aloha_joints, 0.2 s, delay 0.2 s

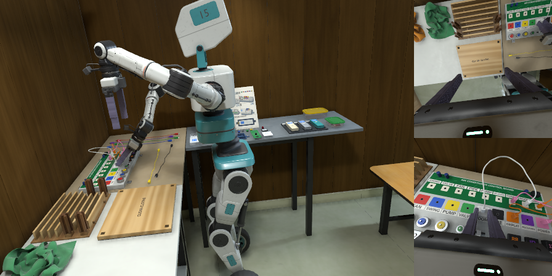R joints 85 16 -118 96 31 -64 105, 582 -42 843, 70 4 -71, 6 -100 0, 27. L joints 138 61 -108 91 -67 113 -149, 410 379 1189, 0 0 -100, 0 -100 0, 128. Torso joints 381. Base. Camera 100 1493 1481, -1 -94 -34, -99 5 -10
[2.400, 1.071, -1.893, 1.592, -1.165, 1.974, -2.599, 1.00, 1.492, 0.283, -2.058, 1.683, 0.535, -1.112, 1.827, 0.21, 0.381, 0.000, 0.000, 0.000]

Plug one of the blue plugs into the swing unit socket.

[2.399, 1.074, -1.894, 1.598, -1.166, 1.971, -2.598, 1.00, 1.527, 0.297, -2.057, 1.745, 0.558, -1.146, 1.818, 0.21, 0.382, 0.000, 0.000, 0.000]
